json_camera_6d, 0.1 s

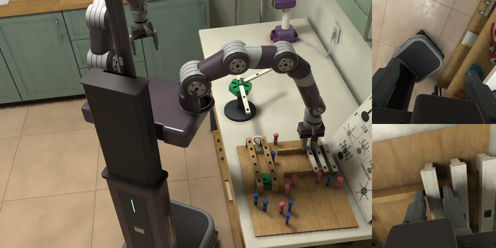R 502 92 1778, 7 73 68, 100 -10 0, 27. L -188 -345 1994, 7 73 68, 96 -24 16, 94. Base. Camera 1363, -7 -73 -68
{"right": {"position": [0.502, 0.092, 1.778], "rotation": [-0.068, -0.679, 0.731, 0.995, -0.097, 0.002], "gripper": 0.027}, "left": {"position": [-0.188, -0.345, 1.994], "rotation": [-0.280, -0.636, 0.719, 0.957, -0.241, 0.159], "gripper": 0.094}, "base": [0.000, 0.000, 0.000]}

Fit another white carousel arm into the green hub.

{"right": {"position": [0.503, 0.092, 1.779], "rotation": [-0.068, -0.678, 0.732, 0.995, -0.097, 0.003], "gripper": 0.000}, "left": {"position": [-0.188, -0.345, 1.994], "rotation": [-0.280, -0.637, 0.718, 0.957, -0.242, 0.159], "gripper": 0.094}, "base": [0.000, 0.000, 0.000]}
